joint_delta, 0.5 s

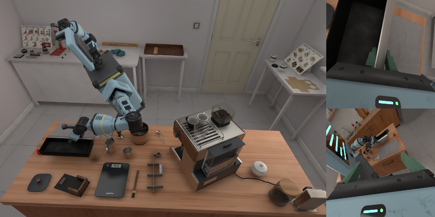R joints 45 111 32 111 -15 71 2, 277 -253 501, 31 83 -47, 77 -51 -40, 110. L joints 58 98 -38 129 -84 47 3, 430 362 106, 50 -36 -79, -53 -85 6, 24. Torso joints 444. Base. Camera 309 1318 1075, -40 -64 -66, -86 50 3

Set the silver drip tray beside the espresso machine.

R501499500500499501500500 L514493529517509534500476
